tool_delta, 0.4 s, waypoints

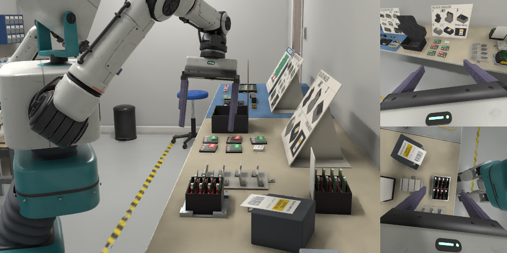R 34 262 1157, -12 95 -29, -98 -7 17, 112. L -253 158 1570, 76 61 20, 26 0 -97, 128. Base. Camera 474, -1 22 97, 100 2 0

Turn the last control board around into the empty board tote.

R502499493500500500503 L500500500 B500500500
